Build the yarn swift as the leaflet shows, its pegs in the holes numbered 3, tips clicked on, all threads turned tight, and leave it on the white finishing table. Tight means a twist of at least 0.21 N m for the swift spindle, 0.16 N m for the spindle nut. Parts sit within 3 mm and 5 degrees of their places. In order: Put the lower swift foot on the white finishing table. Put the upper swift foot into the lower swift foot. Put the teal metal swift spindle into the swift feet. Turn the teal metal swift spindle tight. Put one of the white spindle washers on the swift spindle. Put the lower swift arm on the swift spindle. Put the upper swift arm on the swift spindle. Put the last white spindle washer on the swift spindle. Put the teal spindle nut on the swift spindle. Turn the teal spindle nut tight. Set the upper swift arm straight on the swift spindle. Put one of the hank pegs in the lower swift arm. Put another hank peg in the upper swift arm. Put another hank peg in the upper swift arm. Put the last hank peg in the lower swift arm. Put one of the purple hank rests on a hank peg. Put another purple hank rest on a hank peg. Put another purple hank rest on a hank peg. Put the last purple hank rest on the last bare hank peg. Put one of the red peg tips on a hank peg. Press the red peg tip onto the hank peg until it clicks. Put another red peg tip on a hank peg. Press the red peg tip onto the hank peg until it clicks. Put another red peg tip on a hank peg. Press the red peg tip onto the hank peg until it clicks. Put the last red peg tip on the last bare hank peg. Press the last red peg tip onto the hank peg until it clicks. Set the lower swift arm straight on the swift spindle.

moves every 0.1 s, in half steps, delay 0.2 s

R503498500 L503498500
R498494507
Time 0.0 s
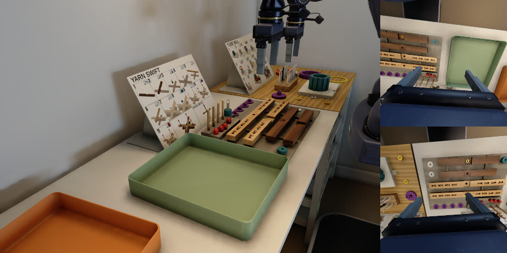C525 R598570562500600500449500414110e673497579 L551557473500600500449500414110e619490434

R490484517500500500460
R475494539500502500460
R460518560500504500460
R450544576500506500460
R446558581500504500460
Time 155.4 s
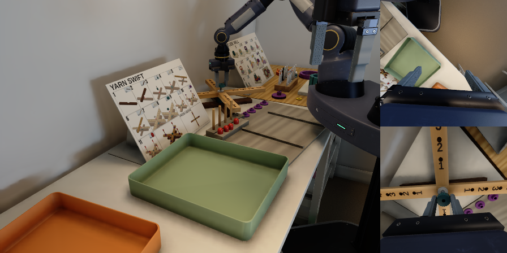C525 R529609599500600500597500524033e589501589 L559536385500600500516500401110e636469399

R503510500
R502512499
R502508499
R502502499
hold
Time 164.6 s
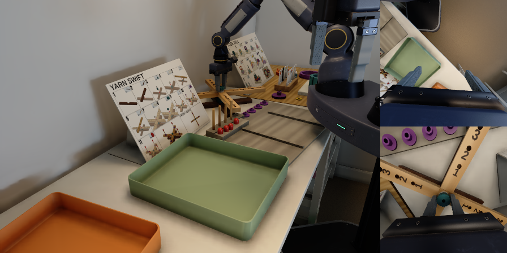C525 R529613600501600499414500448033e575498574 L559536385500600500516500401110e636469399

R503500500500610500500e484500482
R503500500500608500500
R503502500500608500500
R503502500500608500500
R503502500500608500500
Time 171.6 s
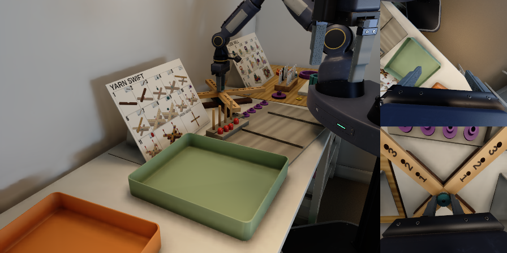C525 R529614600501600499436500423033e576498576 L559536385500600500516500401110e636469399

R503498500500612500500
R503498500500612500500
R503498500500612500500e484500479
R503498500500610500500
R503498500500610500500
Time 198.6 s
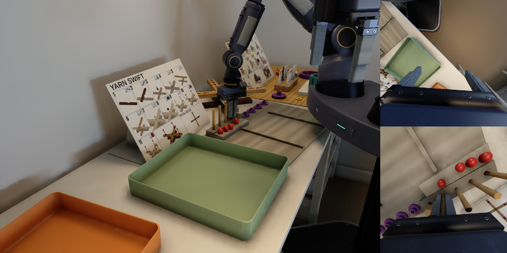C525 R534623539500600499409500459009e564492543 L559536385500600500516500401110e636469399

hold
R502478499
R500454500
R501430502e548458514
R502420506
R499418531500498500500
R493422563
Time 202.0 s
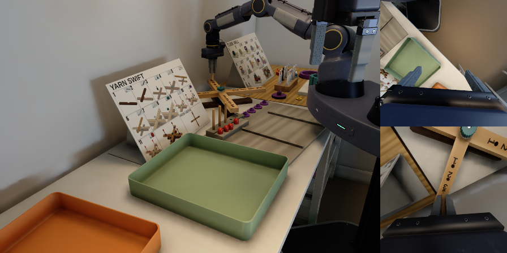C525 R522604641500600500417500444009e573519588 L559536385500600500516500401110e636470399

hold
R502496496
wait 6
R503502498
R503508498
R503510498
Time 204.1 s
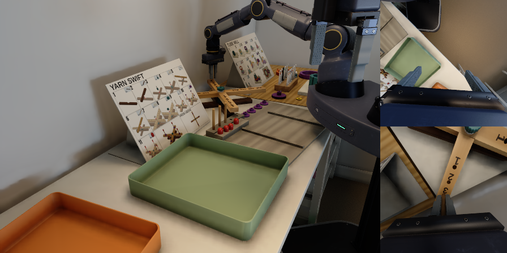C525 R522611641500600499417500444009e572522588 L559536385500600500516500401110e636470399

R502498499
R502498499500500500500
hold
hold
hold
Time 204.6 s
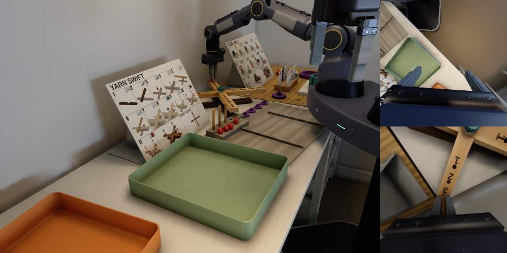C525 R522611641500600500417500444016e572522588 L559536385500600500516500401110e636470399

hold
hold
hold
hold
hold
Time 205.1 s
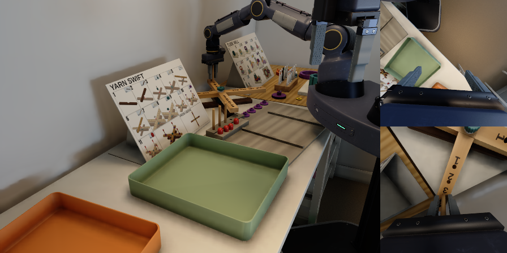C525 R522611641500600500417500444021e572522588 L559536385500600500516500401110e636470399

R502478499
R502456499
R502434499
R503424498
R502416499
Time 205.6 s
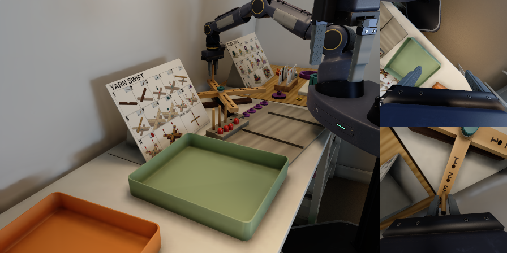C525 R522605641500600500417500444021e572520588 L559536385500600500516500401110e636469399

R501420492
R503426465
R507440432500500500503
R508460401
R509478380
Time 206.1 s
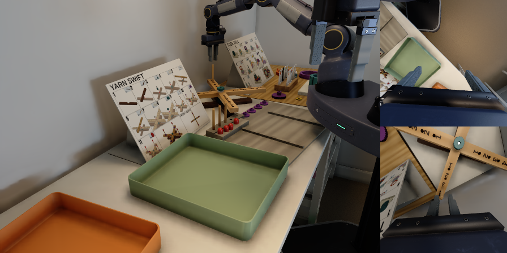C525 R522584634500600500417500444021e577504582 L559536385500600500516500401110e636470399

R510494374e531430451
R511500372
R512504373
R510508374
R510512374
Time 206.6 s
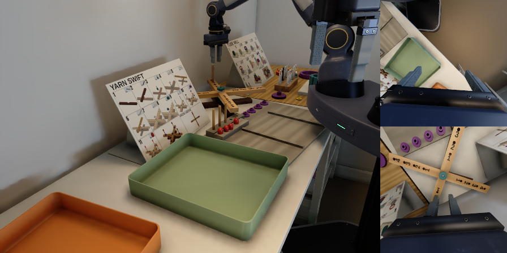C525 R524582605500600500417500444024e583488571 L559536385500600500516500401110e636469399

R510514374
R510516377
R510520374
R509524376
R510526377
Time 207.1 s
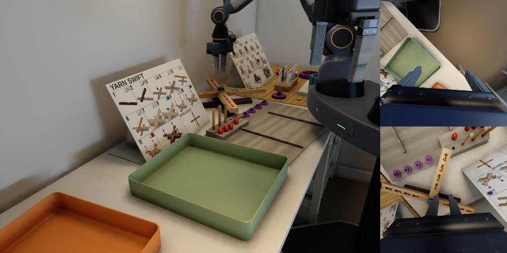C525 R526586572500600500417500444024e586480560 L559536385500600500516500401110e636469399

R511530382
R511536389
R508540401
R507540420
R506536448
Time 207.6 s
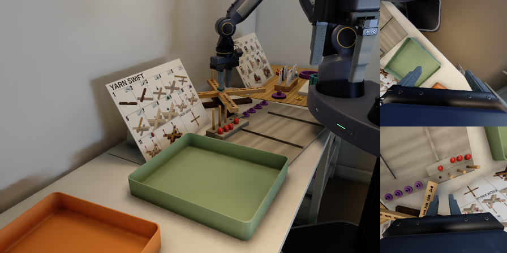C525 R527595541500600500417500444024e582479550 L559536385500600500516500401110e636469399

R504532469
R502520486
hold
hold
hold
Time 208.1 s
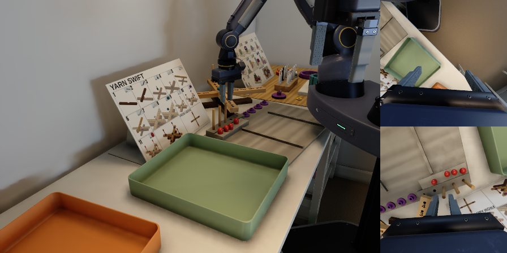C525 R528603531500600500417500444024e575482543 L559536385500600500516500401110e636469399

R501498502
hold
R501500504
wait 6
R500516500
R500534500
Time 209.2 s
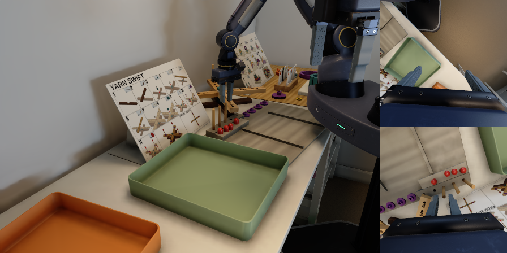C525 R528603531500600500417500444024e575482543 L559536385500600500516500401110e636469399

R501550502
R501560502498500501500e461536502
R503562500
R503554500
R503540500500500500500
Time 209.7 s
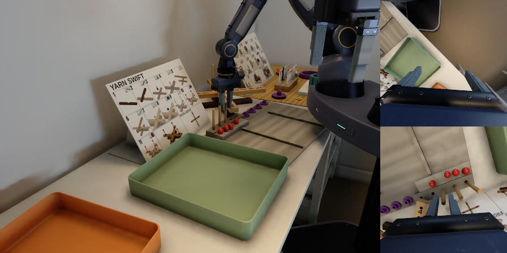C525 R527613531500600500417500444024e568488543 L559536385500600500516500401110e636469399

R502530499
R500514500
R501504502
hold
R503498500500500500476
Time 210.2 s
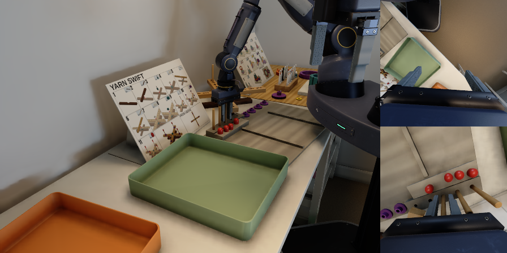C525 R527623531500600499417500444024e562494542 L559536385500600500516500401110e636469399

hold
hold
hold
hold
hold
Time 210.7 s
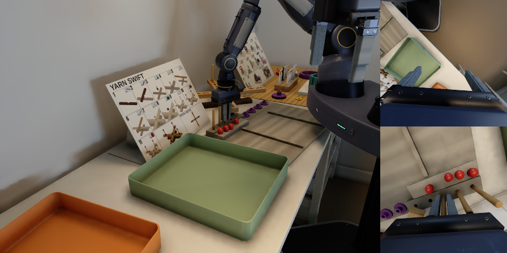C525 R528623531500600499417500444010e562494542 L559536385500600500516500401110e636469399

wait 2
R501480502
R501458502
R502438499
R502428503
R501422522
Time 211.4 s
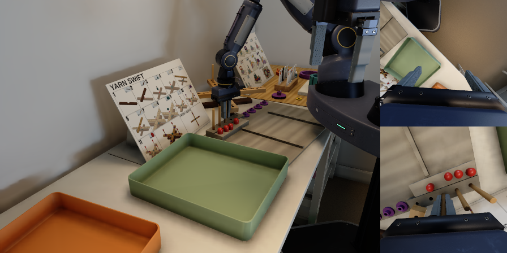C525 R527617531500600499417500444009e566490543 L559536385500600500516500401110e636469399

R501426547
R495440579
R487454602
R479468611
R469476614
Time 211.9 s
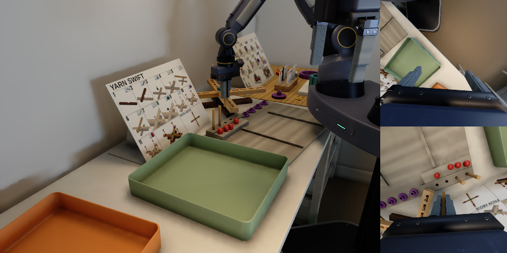C525 R527599543500600499417500444009e579482552 L559536385500600500516500401110e636469399

R454482612
R444488605
R434496595
R422500592
R415508577501500502500
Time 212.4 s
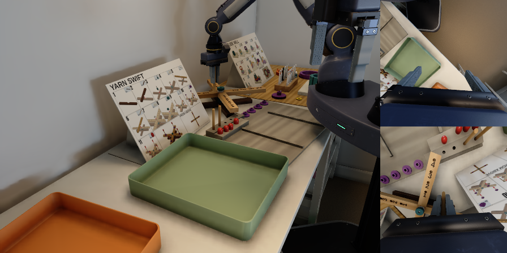C525 R517594570501600499417500444009e577486560 L559536385500600500516500401110e636469399

R410514570
R417522553
R431528538
R454532522
R474530512
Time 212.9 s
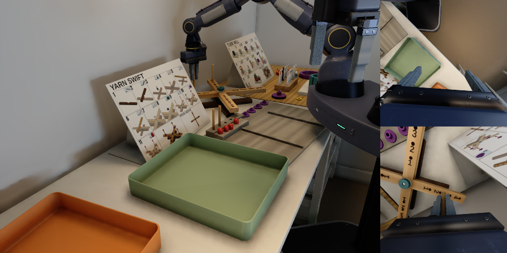C525 R495597590501600499417500444009e562507566 L559536385500600500516500401110e636469399

R490516503
R497504500
R502498499501500502500
hold
hold
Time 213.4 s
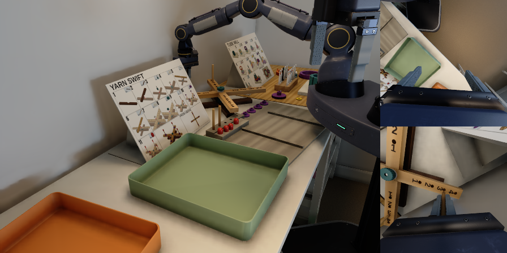C525 R488603594500600499417500444009e556518566 L559536385500600500516500401110e636469399

hold
hold
hold
R503498498
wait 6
R504502495
R504508492
R504510492
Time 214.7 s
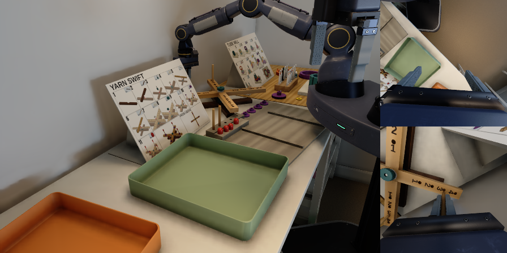C525 R488603593500600500417500444009e557517566 L559536385500600500516500401110e636469399

R502510496500498500500
R502514499
R503516500
R503520500
R502520499
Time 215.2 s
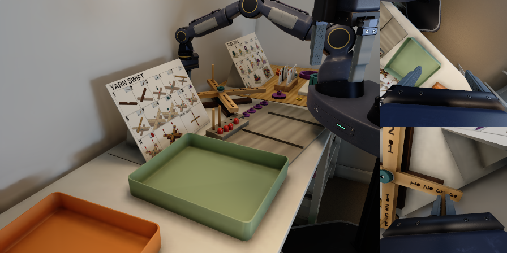C525 R488607592500600500418500443009e556519566 L559536385500600500516500401110e636469399

R502514499
hold
hold
hold
hold
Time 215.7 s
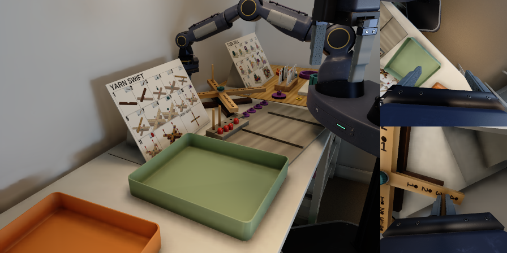C525 R488611592500600500418500443009e555521566 L559536385500600500516500401110e636469399

R503498500500500500512
hold
hold
hold
hold
hold
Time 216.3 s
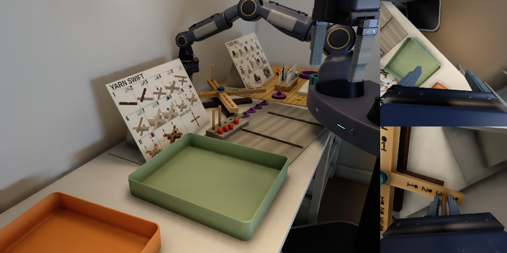C525 R488611592500600500418500443021e555521566 L559536385500600500516500401110e636469399

hold
hold
hold
R502476499
R502452499
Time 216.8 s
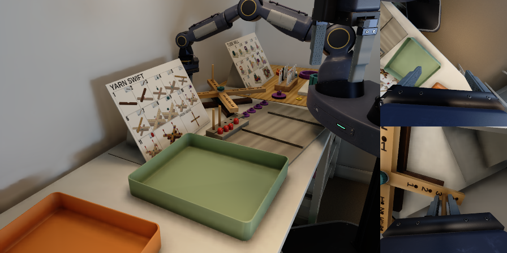C525 R488611592500600500418500443021e555521566 L559536385500600500516500401110e636469399

R502428499
R503418498
R509414496e520458500
R520418487
R550436467
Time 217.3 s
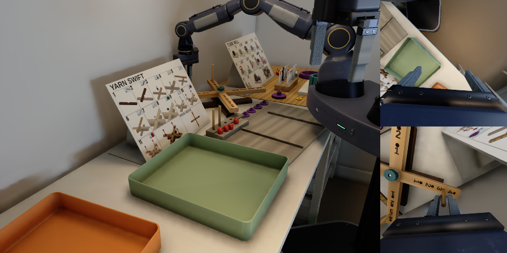C525 R488596592500600500418500443021e559511565 L559536385500600500516500401110e636469399

R578460444500500500503
R590478424
R591492411
R587504396
R575512390
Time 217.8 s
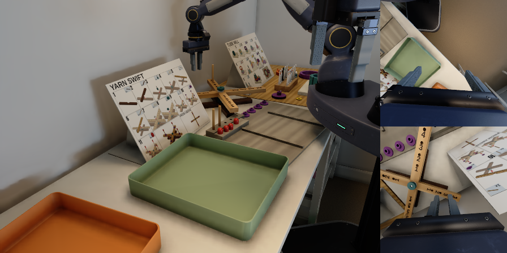C525 R502584581499600500418500443021e571493562 L559536385500600500516500401110e636469399

R559520383
R545526381
R533532377
R521538376
R511542392
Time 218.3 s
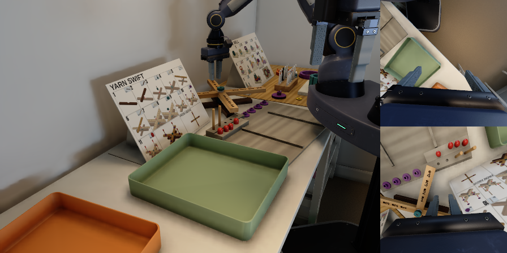C525 R519588552500600500418500443024e581480553 L559536385500600500516500401110e636469399

R503546408e460522460
R499544438
R499538463
R501524482
R501508494
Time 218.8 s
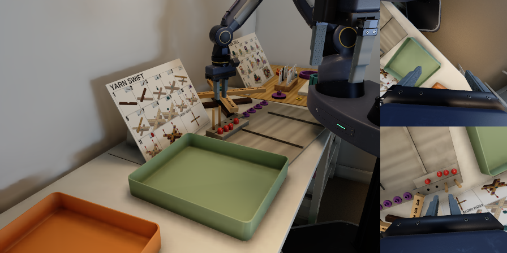C525 R522599526500600500418500443024e573484542 L559536384500600500516500401110e636469399

hold
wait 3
R501500502
R501500504
hold
hold
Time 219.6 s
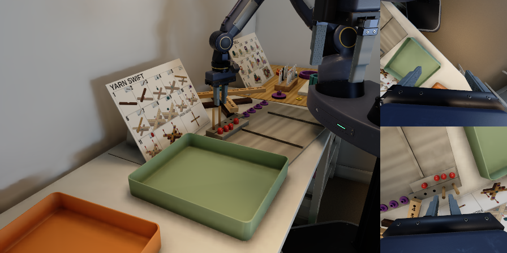C525 R521603523500600500418500443024e570485541 L559536385500600500516500401110e636469399

hold
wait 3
R500516500
R500534500499500498500
R500552500
R500560500
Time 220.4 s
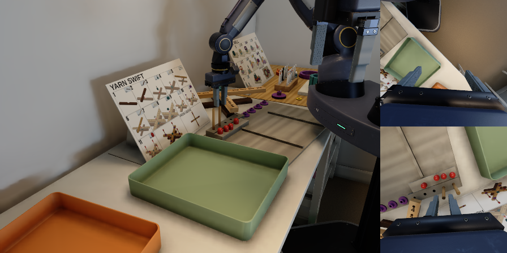C525 R521606524500600499418500443024e568487540 L559536385500600500516500401110e636469399

R503560500
R504554502
R503542500
R501528502
R501514502
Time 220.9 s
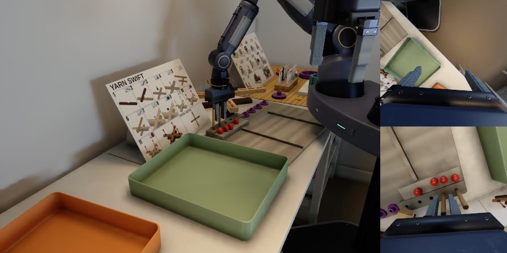C525 R521620524501600499418500443024e561495538 L559536385500600500516500401110e636469399

hold
hold
R502498499500500500476
hold
hold
R501498502
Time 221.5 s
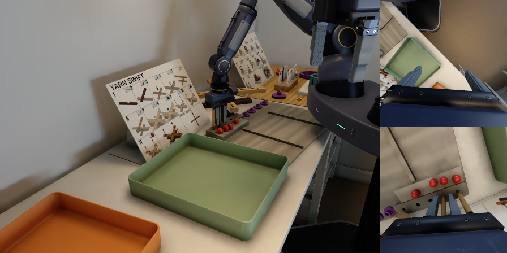C525 R521623524501600499418500443024e559497538 L559536385500600500516500401110e636469399

hold
hold
hold
hold
R501480502
R501458502
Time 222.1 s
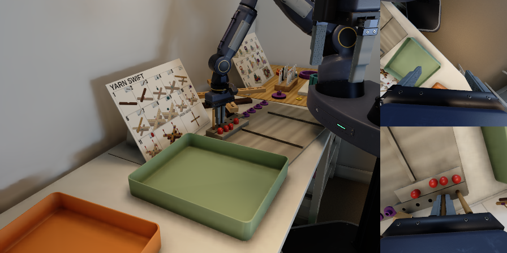C525 R521623524501600499418500443009e559497538 L559536385500600500516500401110e636469399

R501436502
R506426508
R520428533
R537434562
R551448587
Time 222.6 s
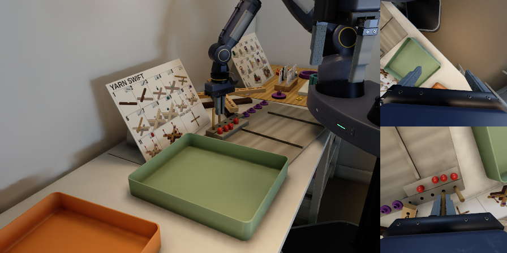C525 R521611524501600499418500443009e566490540 L559536385500600500516500401110e636469399

R558460599
R560472605
R558478604
R560482605
R562486606
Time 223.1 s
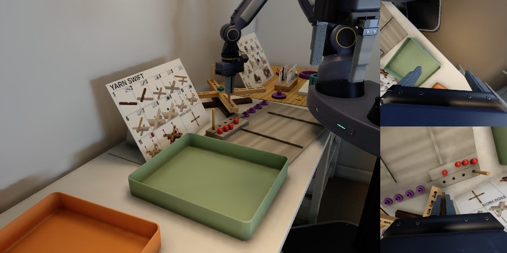C525 R534598546500600499418500443009e583479553 L559536385500600500516500401110e636469399

R564490607501502502500
R562492606
R560496605
R560500605
R560506605
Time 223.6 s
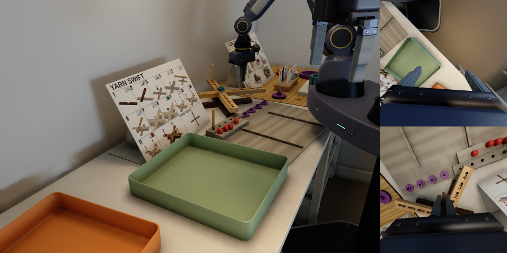C525 R551595577500600499417499444009e599475563 L559536385500600500516500401110e636469399

R557512602
R552520589
R543524573
R530528550
R518528527
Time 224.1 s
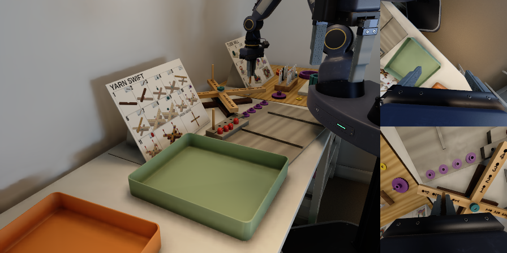C525 R565598601500600499417499444009e601478569 L559536385500600500516500401110e635469399

R510518510
hold
hold
R502498499
hold
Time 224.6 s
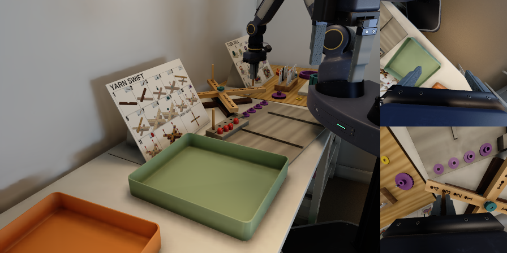C525 R569603608500600499417500444009e599481573 L559536385500600500516500401110e635469399

hold
hold
hold
hold
R502500499
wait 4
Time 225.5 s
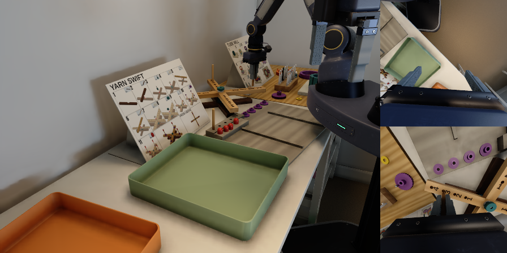C525 R569604608500600499417500444009e599481573 L559536385500600500516500401110e635469399

hold
R502498499
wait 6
R506502498499498498500
R508508497
R506510498
R503512498
R502514499e500510513
R502516499e498512514
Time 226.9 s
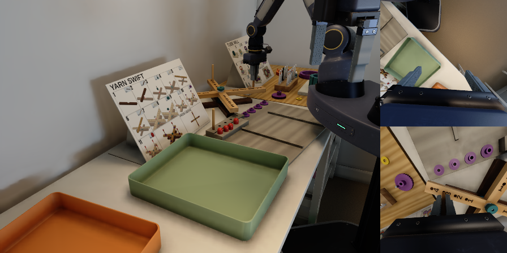C525 R570605608501600499418500443009e598482574 L559536385500600500516500401110e635469399

R503520500e492512513
R503520500e487512510
R503512500
hold
hold
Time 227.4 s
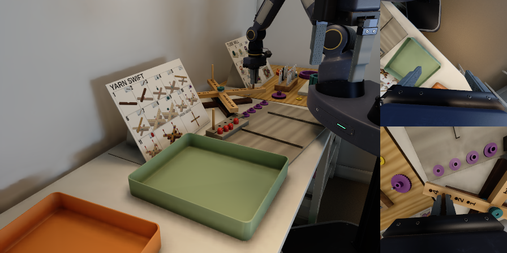C525 R570610608501600499418500443009e596485577 L559536385500600500516500401110e635469399

hold
hold
hold
hold
hold
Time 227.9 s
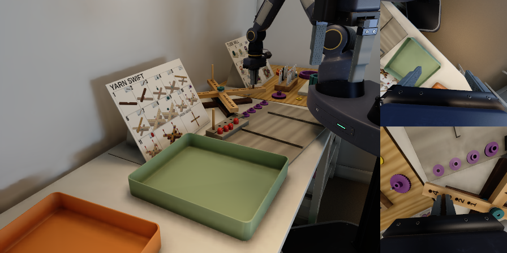C525 R570610608501600499418500443009e596485577 L559536385500600500516500401110e636469399

hold
R504498499500500500512
hold
hold
hold
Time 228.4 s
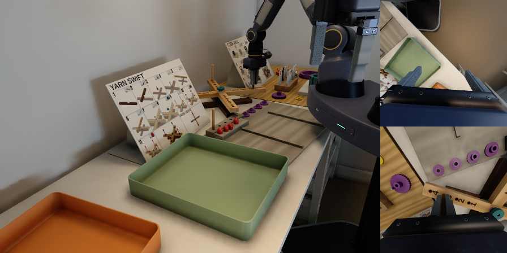C525 R570610608501600499418500443009e596485577 L559536385500600500516500401110e636469399

R500500500
hold
hold
hold
R502478499
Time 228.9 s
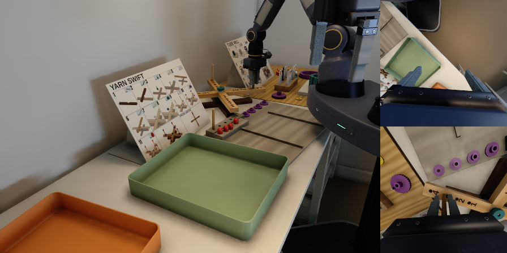C525 R570611608501600499418500443021e596485577 L559536385500600500516500401110e635469399

R502456499
R503438500
R503426500
R501422502
R498422497
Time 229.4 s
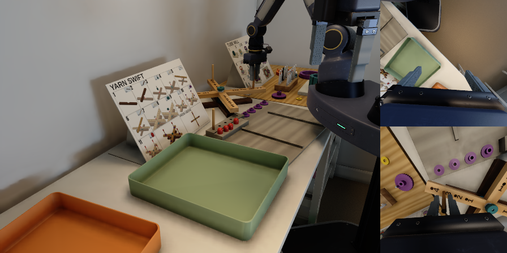C525 R570603608501600499418500443021e600481574 L559536385500600500516500401110e636469399

R485430474
R470438447500498500503
R456462418
R445480401
R439494393
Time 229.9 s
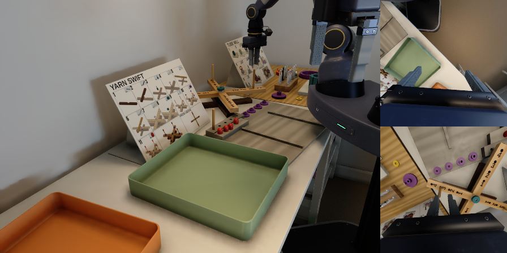C525 R566584603501600499418500443021e609473565 L559536385500600500516500401110e635469399

R440500395
R440506395
R442508393498498501500
R442512396
R439516393
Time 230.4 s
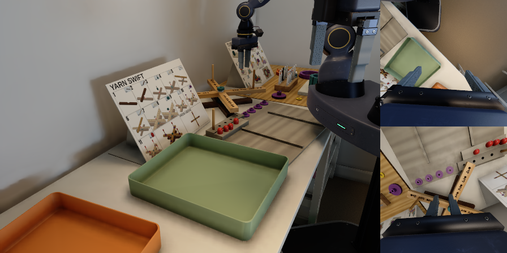C525 R549583573501600499418501442024e605472561 L559536385500600500516500401110e635469399

R440518395501498502500
R442520393
R442524396e428526474
R443528398
R445532401
